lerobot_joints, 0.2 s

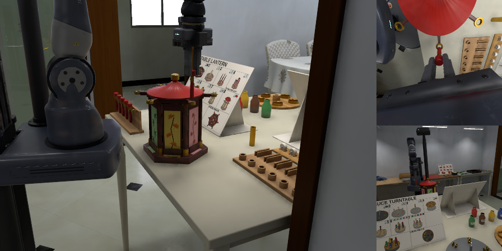R joints -12 10 100 0 69 72, 390 75 309, -1 0 -100, 87 50 0, 18. Torso joints 541. Base. Camera 216 -892 483, 16 93 -33, 99 -16 1
{"j1.pos": -12.5, "j2.pos": 10.4, "j3.pos": 100.4, "j4.pos": 0.3, "j5.pos": 69.5, "j6.pos": 72.4, "grip.pos": 17, "t1.pos": 541.0, "forward.pos": 0.0, "left.pos": 0.0, "turn_left.pos": 0.0}

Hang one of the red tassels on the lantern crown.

{"j1.pos": -12.5, "j2.pos": 10.7, "j3.pos": 101.0, "j4.pos": 0.4, "j5.pos": 68.6, "j6.pos": 72.4, "grip.pos": 9, "t1.pos": 541.1, "forward.pos": 0.2, "left.pos": -0.2, "turn_left.pos": 0.0}
